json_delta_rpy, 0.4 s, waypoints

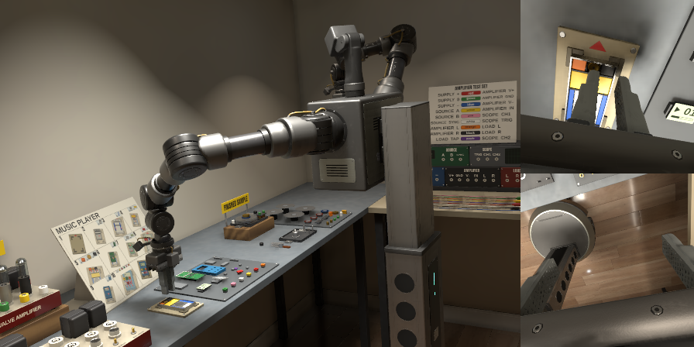R 305 -465 436, 0 0 -100, 0 -100 0, 110. L 469 509 46, 0 0 -100, 3 -100 0, 18. Base. Camera -643 1603 623, 55 -82 -16, -83 -55 -9

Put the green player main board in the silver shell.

{"right": {"position": {"x": 0.0, "y": -0.1, "z": 0.0}}, "left": {"position": {"x": 15.8, "y": -36.3, "z": 5.2}, "rotation": {"roll": 0.4, "pitch": -0.2, "yaw": 20.9}, "grip": 0.28}, "base": {"forward": 0.2, "left": 0.0, "turn_left": 0.0}}
